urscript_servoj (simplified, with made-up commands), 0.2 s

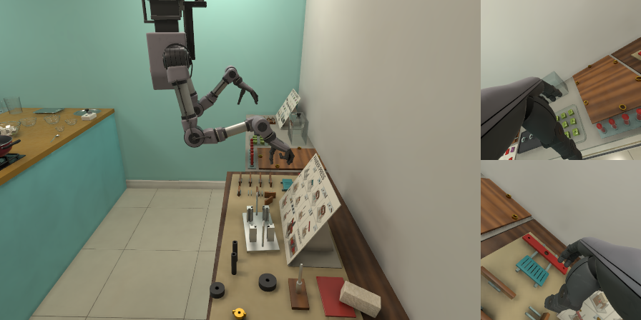R joints 4 7 101 3 -68 7, 506 -317 178, 0 0 -100, 100 -9 0, 68, tips 15 6 125, 24 88 125, 5 88 125, -11 40 66, -27 38 59. L joints 7 3 131 3 -101 2, 450 280 336, 0 0 -100, -100 0 0, 96, tips 15 12 123, 26 -105 124, 5 -106 125, -16 -106 122, -40 -102 103. Torso joints 683. Base. Camera 100 -1586 788, 15 90 -41, 99 -16 0
right: servoj([0.0700, 0.1172, 1.7661, 0.0473, -1.1918, 0.1154])
right: rq_move(76)
right: set_thumb([0.015, 0.006, 0.125])
right: set_index([0.024, 0.088, 0.125])
right: set_middle([0.005, 0.088, 0.125])
right: set_ring([-0.011, 0.040, 0.066])
right: set_little([-0.027, 0.038, 0.059])
left: servoj([0.1290, 0.0601, 2.2833, 0.0558, -1.7639, 0.0424])
left: rq_move(0)
left: set_thumb([0.015, 0.012, 0.123])
left: set_index([0.026, -0.105, 0.124])
left: set_middle([0.005, -0.106, 0.125])
left: set_ring([-0.016, -0.106, 0.122])
left: set_little([-0.040, -0.102, 0.103])
set_torso([0.683])
set_base([0.000, 0.000, 0.0000])

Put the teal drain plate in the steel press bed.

right: servoj([0.0690, 0.1198, 1.7673, 0.0519, -1.1895, 0.1167])
right: rq_move(75)
right: set_thumb([0.015, 0.005, 0.125])
right: set_index([0.024, 0.087, 0.126])
right: set_middle([0.005, 0.089, 0.126])
right: set_ring([-0.011, 0.039, 0.066])
left: servoj([0.1315, 0.0555, 2.2811, 0.0496, -1.7657, 0.0373])
set_base([-0.001, 0.002, 0.0441])
